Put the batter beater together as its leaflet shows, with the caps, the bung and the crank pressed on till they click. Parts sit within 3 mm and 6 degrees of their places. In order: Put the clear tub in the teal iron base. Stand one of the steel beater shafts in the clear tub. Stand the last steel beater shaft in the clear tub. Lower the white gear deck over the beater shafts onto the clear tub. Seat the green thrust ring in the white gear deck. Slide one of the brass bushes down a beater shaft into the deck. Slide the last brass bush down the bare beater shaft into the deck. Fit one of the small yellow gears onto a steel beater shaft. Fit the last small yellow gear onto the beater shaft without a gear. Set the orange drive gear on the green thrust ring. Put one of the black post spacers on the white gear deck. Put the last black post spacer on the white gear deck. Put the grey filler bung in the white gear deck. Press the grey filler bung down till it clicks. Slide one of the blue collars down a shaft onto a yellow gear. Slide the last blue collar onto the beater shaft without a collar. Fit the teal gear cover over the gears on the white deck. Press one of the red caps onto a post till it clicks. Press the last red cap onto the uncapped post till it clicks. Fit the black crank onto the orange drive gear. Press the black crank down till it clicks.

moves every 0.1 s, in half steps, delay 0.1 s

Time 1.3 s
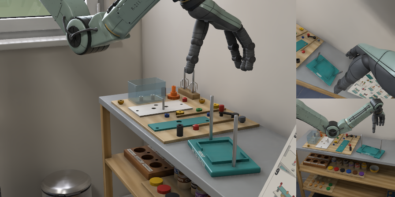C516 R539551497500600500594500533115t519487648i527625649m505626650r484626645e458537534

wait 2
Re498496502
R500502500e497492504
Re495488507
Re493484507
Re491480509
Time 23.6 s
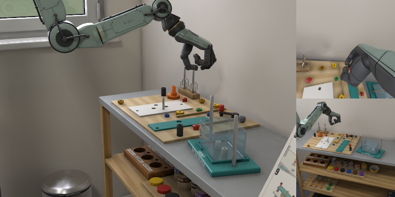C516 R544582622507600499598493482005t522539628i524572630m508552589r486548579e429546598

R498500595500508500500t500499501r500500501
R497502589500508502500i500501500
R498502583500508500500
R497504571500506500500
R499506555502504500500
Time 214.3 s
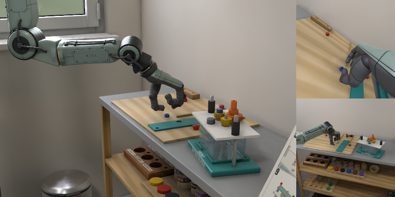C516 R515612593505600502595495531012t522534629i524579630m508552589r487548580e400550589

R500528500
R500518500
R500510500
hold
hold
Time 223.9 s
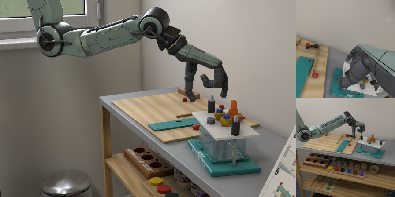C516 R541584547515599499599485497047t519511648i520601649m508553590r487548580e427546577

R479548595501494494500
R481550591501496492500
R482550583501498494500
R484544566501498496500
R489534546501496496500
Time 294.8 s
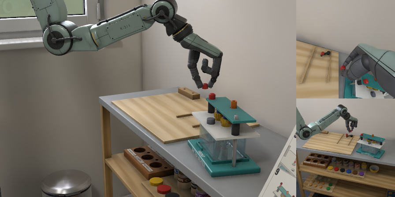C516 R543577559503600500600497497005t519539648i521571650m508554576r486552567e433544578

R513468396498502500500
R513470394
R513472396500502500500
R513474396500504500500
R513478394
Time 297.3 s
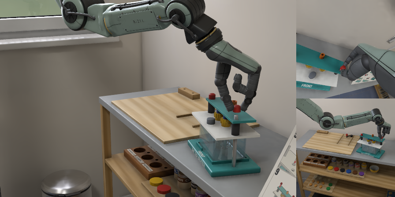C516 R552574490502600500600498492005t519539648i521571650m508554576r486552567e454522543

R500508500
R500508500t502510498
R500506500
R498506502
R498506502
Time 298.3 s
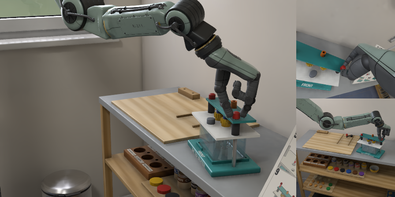C516 R551578490502600500600498492005t520539649i521571650m508554576r486552567e454522543

hold
hold
Rt502514496i502487496r500499501
R500506502t504527489i505474489m500500502r500499502
R500508502t506541480i508461479
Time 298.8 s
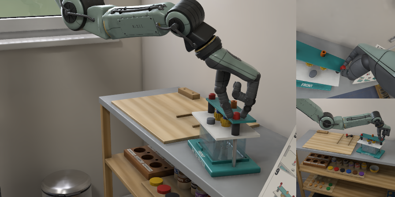C516 R552578490503600500600497492004t520540648i523571650m508554577r486551568e454522543

R498512502t506542479i507459477m500500501
R500514502t509541480i505458477m500500499r500500499
R500516500m500500498
R500518500t512541480
R500520500
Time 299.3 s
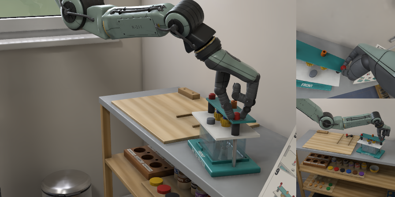C516 R551579490503600500600497492002t516541648i522570650m508554577r486551568e454522543

hold
hold
R500512502
R500504502t513542479i508460478
R500502500
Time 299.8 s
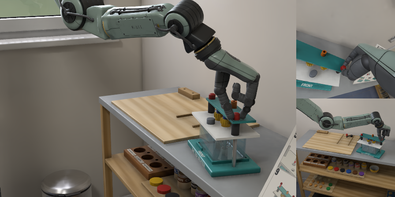C516 R551579490503600500600497492002t516541648i522570650m508554576r486551568e454522543

hold
hold
R500502502t506523492i503478491
Rt499500500i500499500
Rt500499500i501500500
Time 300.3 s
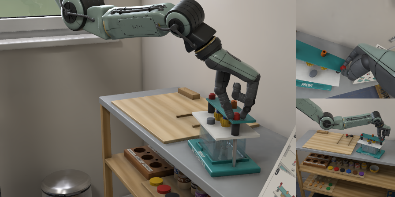C516 R551579490502600500600498492004t516540648i521571650m508554576r486551568e454522543

Ri501500500
Rt500500499i500500499
Rt501500500
Rt501496500i499504500m500500501r500500501
Rt503494501i499507500m500501504r500498505
Ri499508500m500499505r500497508
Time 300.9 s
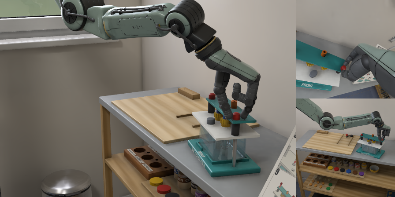C516 R551579490503600500600497492011t517535648i521575650m508554577r486551570e454522543

Rt502499500i499507500m500499509r500498508
R500496500t501501500i499505500r500499506
R500488500i499503501m499501504r500500504
R500474504i499499500m500500503
R501460512500504500500i500496500m500500503
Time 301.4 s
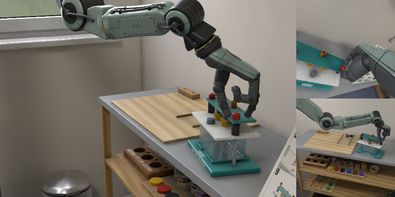C516 R551576490503600500600497492015t519534648i520583650m508553586r486548579e454523543

R504458532500508500500
R505466554500514500500m500500502
R507480576500520500500
R509494594500526502500i500499500
R510504601500528502500
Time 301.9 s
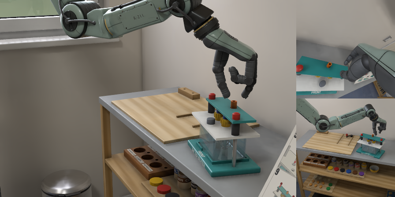C516 R553569507503600499597497476013t519534648i520579650m508552589r486548579e451531556

R511512603500528500500
R509520604500528500500
R508524602500526500500
R510526600500526500500
R510528599500528500500
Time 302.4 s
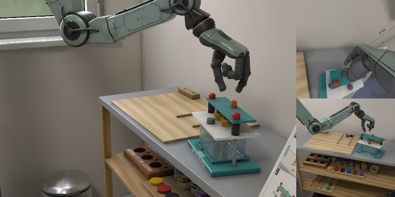C516 R555573532503600499589497454013t519534648i520579650m508552590r486548579e447537570

R510532599500528500500
R510534599500526500500
R508536598500526502500
R508536598500526502500
R510536598500526500500
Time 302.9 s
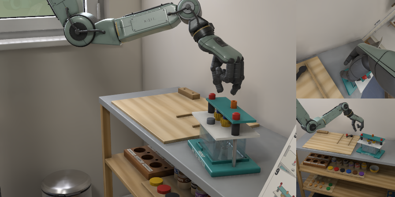C516 R558583562502600498572497430013t519534648i520579650m508552590r486548579e447539586

R510538598500526500500
R509538594500526500500
R509540590500524500500
R508540582500522500500
R506534566500518500500
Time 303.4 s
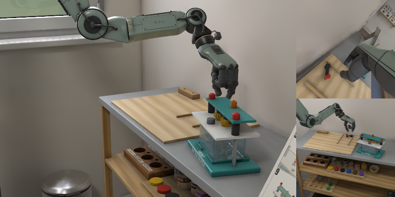C516 R560594587501600497553496415013t519534648i520578650m508552590r486548579e455534598

R504526546502512500500
R501518528502506500500
R502512514
R502504504500502500500
hold
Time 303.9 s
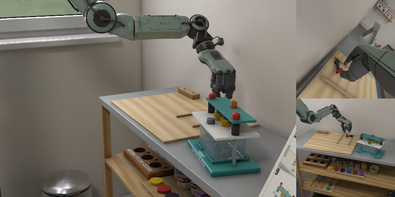C516 R561599594501600497547497412013t519534648i520578650m508552590r486548579e459531602

hold
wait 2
R498506498
R496516499
R496528499
R498534500
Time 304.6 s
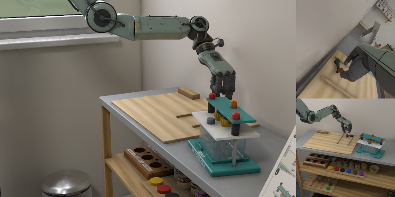C516 R561601594501600497547497412013t519534648i520578650m508552590r486548579e459531602

R500528500
R500520500
hold
hold
R500500500
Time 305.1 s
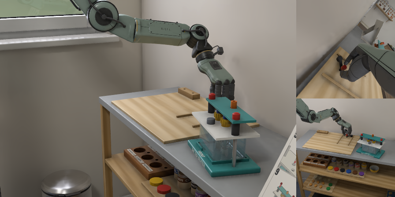C516 R561607594501600497547497412013t519534648i520578650m508552590r486548579e460530602

Rt500501500i500499500
Rt500504500i500496500
hold
Rt500504500i500496500
Rt500504500i500496500
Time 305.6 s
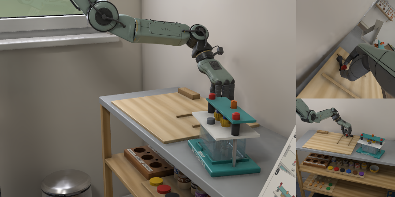C516 R561607594501600497547497412008t519537648i521575650m508552590r486548579e460530602

Ri500496500
Rt500499500i500498500
Rt501505498i501494498m500500499r500500499
Rt501512496i502488496m500499496r500500497
Rt502518494i503484494r500500496
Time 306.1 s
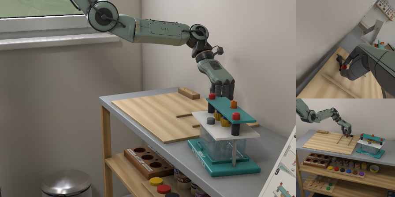C516 R561607594501600497547497412004t520539648i521571650m508552588r486548578e460530602

Rm500500496
Rm500500496r500500497
Rm500500496r500500497
Rt502516495m500500496r500500497
Rm500500496r500501497
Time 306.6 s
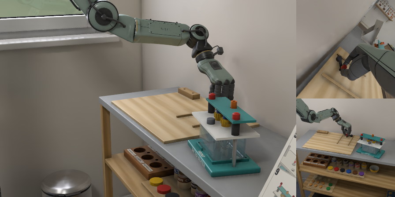C516 R561607594501600497547497412002t520540648i522571650m508552582r486548573e460530602

R500498500
R500490498500498500500m500500496r500501497
R499482494502496500500
R498474482502490502500m500501498r500501497
R496468468500482502500
